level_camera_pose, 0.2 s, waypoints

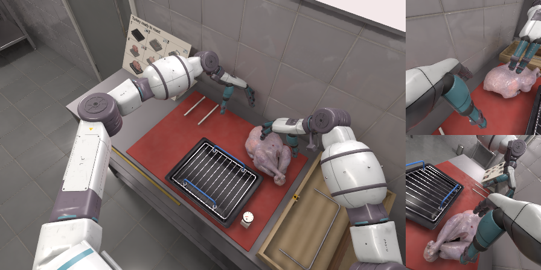R 304 822 512, 4 100 -1, -76 3 65, 118, tips 21 -15 151, 30 122 155, 6 122 154. L 161 831 711, 14 91 -40, -94 -1 -33, 119, tips 21 14 152, 30 -127 154, 5 -130 155. Base. Camera 986, 1 83 56, 100 -1 0
R576705378504600499424503565118t500500500i500500500m500500500 L540708428514591460406499467119t500500500i500500500m500500500 B500500500

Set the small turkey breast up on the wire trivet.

R577704375498600501445498584102t500509502i500492500m500490500 Lt500500501i501498499
